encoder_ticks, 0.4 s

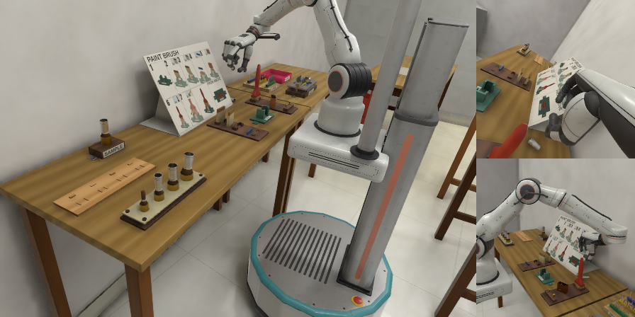R joints 37 38 81 -92 -116 93, 578 -161 150, 4 35 -94, 20 91 35, 16, tips 24 40 154, 24 93 156, 9 62 105, -14 57 94, -30 55 85. Torso joints 463. Base. Camera -83 1166 535, 36 -79 -49, -89 -45 8
2469,2477,2969,999,733,3103,16,24,40,154,24,93,156,9,62,105,-14,57,94,-30,55,85,463,0,0,2048

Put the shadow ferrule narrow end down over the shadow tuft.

2478,2636,2768,912,734,3286,16,24,40,154,25,93,156,9,62,105,-14,57,94,-30,56,85,463,0,0,2048
